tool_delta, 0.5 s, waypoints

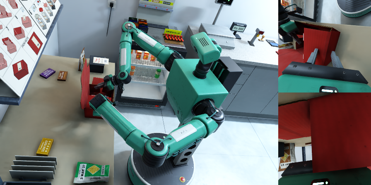R -92 994 1103, -84 54 -3, 4 0 -100, 2. L -51 961 883, -2 82 57, 3 57 -82, 47. Base. Camera 1052, 13 66 74, 98 -20 0

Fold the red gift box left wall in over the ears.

R502499503500497499498 L494516541440492502495
